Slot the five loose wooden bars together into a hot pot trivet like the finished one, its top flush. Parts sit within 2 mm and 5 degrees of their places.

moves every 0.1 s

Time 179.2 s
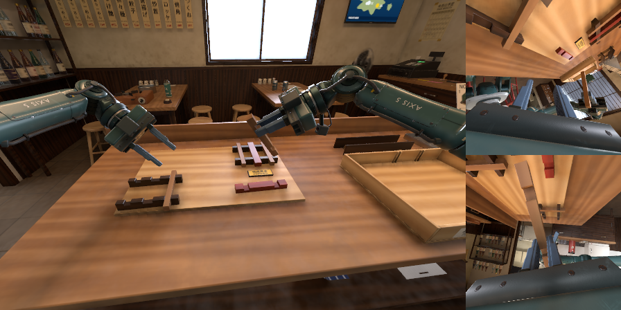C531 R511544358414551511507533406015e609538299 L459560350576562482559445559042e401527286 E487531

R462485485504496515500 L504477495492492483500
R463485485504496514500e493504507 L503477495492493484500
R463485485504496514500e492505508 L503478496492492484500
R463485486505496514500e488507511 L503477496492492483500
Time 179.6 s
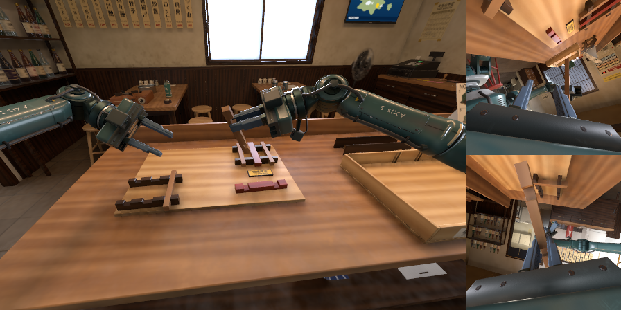C531 R495538351405531508505540408015e606540302 L460550348590540486538442572042e394530282 E487531

R463486485505495514500e486511513 L503477496492492483500
R463486486504496514500e484510513 L503477496492492483500
R463485485504496514500e481513514 L502477496492492484500
R464486485504496514500e478517515 L501478496492493484500
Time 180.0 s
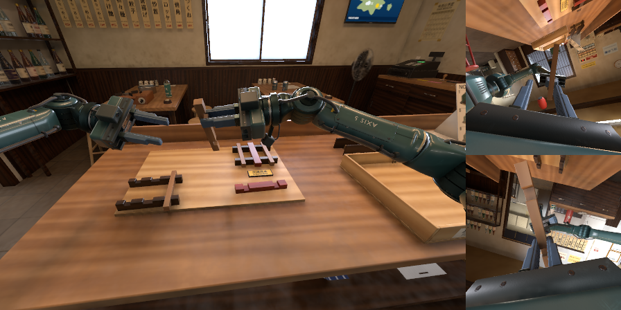C531 R479532345401511503502547412015e599545308 L462541346598516493515445582042e387534277 E487531

R469487487504496512500e480514513 L501479497493493485500
R477491490503497509500e485512509 L501484498494494487500
R487494494e489508506 L501488498496496491500
R495498498500499502500e496504502
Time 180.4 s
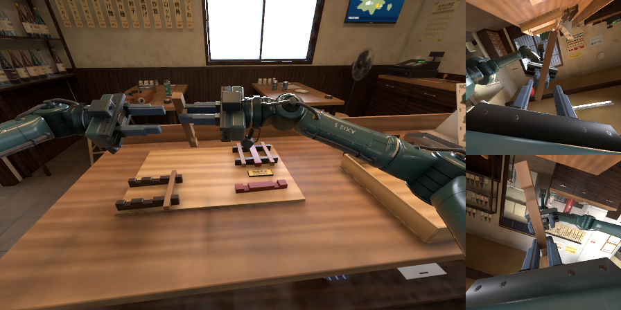C531 R471528342400500500500550413015e592549312 L462534345600500500500450587042e383537273 E487531

R499499500500500501500
hold
hold
hold
L518504503
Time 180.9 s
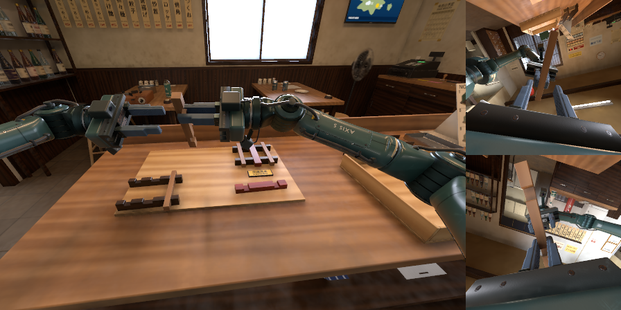C531 R471528342400500500500550413015e592550312 L462534345600500500500450587042e383537273 E487531

L535507505500500501500
L537506504
L526502501500499501460
L514501500500499500460
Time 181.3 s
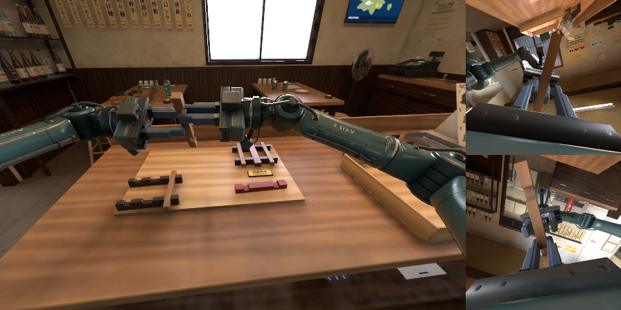C531 R471528342400500500500550413015e592550312 L475536346600501500500450587037e387538278 E487531

L507500500500500500463
hold
hold
hold
